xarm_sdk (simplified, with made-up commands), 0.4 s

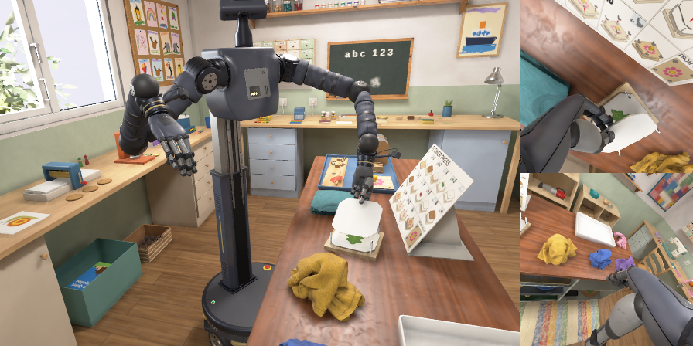R 345 -505 370, 0 0 -100, 100 0 0, 96, tips 15 -12 123, 21 106 124, 4 106 125, -13 107 122, -28 104 102. L 557 67 125, 26 -85 -47, 13 -45 88, 0, tips 15 -40 124, 24 -52 125, 6 -53 125, -10 -43 56, -22 -42 51. Base. Camera 1084 -905 629, -69 64 -34, 69 72 -5
right.set_servo_cartesian([344.5, -504.7, 370.2, 179.9, 0.0, 89.9])
right.set_gripper_position(850)
right.move_thumb(14.9, -12.1, 123.1)
right.move_index(21.1, 105.7, 124.2)
right.move_middle(3.9, 106.3, 125.3)
right.move_ring(-12.5, 106.7, 121.6)
right.move_little(-28.2, 104.4, 102.2)
left.set_servo_cartesian([557.1, 67.0, 124.6, 118.0, -0.2, 16.7])
left.set_gripper_position(0)
left.move_thumb(14.8, -40.2, 124.0)
left.move_index(24.1, -52.4, 125.0)
left.move_middle(6.1, -53.3, 124.7)
left.move_ring(-10.1, -43.0, 55.7)
left.move_little(-22.0, -42.0, 50.9)
base.move(0.0, 0.0, 0.0)

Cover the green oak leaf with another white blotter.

right.set_servo_cartesian([344.4, -504.5, 370.3, 179.9, 0.1, 89.9])
right.move_thumb(14.9, -12.0, 123.1)
left.set_servo_cartesian([557.1, 63.3, 115.9, 116.2, 0.6, 18.0])
left.move_thumb(16.4, -54.5, 118.8)
left.move_index(22.0, -46.4, 122.9)
left.move_middle(5.6, -46.1, 121.2)
left.move_ring(-10.2, -43.2, 55.6)
left.move_little(-21.6, -41.9, 50.8)
